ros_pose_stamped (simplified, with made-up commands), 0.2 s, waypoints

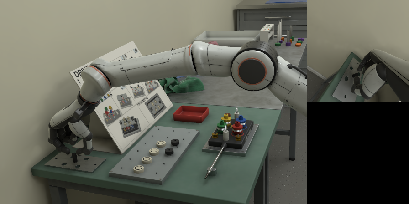R 875 -208 28, -3 -11 -99, 96 -28 0, 10, tips 24 44 155, 25 90 156, 9 61 105, -14 57 93, -31 56 85. Base. Camera 444 875 599, 15 -93 -35, -99 -12 -9
pose: {position: {x: 0.8746, y: -0.2082, z: 0.0279}, orientation: {x: 0.798, y: 0.600, z: -0.043, w: 0.035}}
gripper: {position: 0.0104}
thumb: {thumb_x: 0.0241, thumb_y: 0.0438, thumb_z: 0.1546}
index: {index_x: 0.0250, index_y: 0.0897, index_z: 0.1565}
middle: {middle_x: 0.0088, middle_y: 0.0614, middle_z: 0.1048}
ring: {ring_x: -0.0139, ring_y: 0.0574, ring_z: 0.0935}
little: {little_x: -0.0306, little_y: 0.0558, little_z: 0.0847}
base: {forward: 0.0000, left: 0.0000, turn_left: 0.000}

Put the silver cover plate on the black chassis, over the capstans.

pose: {position: {x: 0.8745, y: -0.2081, z: 0.0124}, orientation: {x: 0.798, y: 0.600, z: -0.043, w: 0.035}}
gripper: {position: 0.0100}
index: {index_x: 0.0247, index_y: 0.0886, index_z: 0.1564}
middle: {middle_x: 0.0087, middle_y: 0.0616, middle_z: 0.1052}
little: {little_x: -0.0305, little_y: 0.0560, little_z: 0.0845}
base: {forward: -0.0001, left: -0.0001, turn_left: 0.000}
